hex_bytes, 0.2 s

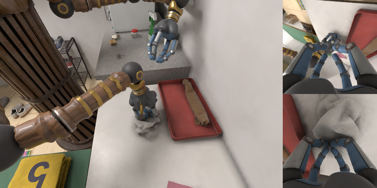R 10 583 396, 21 98 0, -69 15 71, 21, tips 0 -22 175, 16 0 173, 0 18 174, -17 0 174. L 58 360 571, -40 74 -54, 44 67 59, 31, tips 0 25 179, 26 0 179, 0 -25 179, -25 0 179. Base. Camera 1419, -4 74 68, 100 5 0

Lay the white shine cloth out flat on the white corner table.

81B8077FE800800800F508008407E47AA8007DF7FF7AD7D984F8007DB800800800800800800D70800800800800800800800800800800800800800800800
